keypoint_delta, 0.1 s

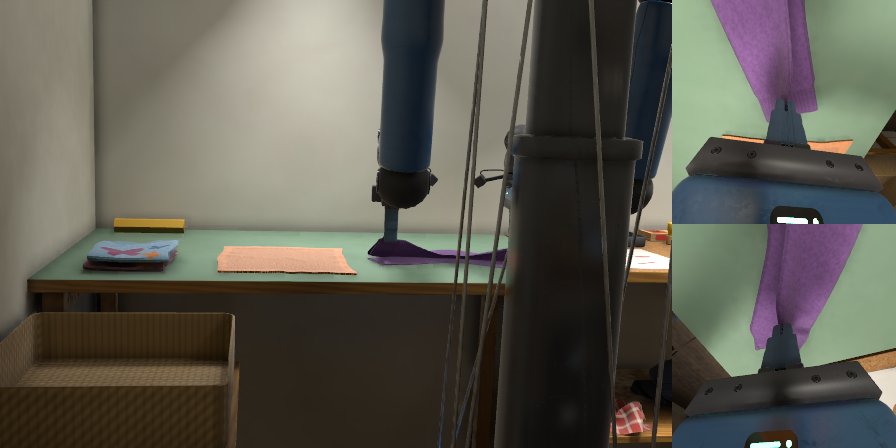R 414 264 1617, 0 100 0, 3 0 100, 2. L 132 264 1625, 0 100 0, -3 0 -100, 3. Base. Camera 1102, 1 15 99, 100 -3 0

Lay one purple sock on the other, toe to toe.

R500525475498499503498499494 L500525474499500504499500495 B500500500
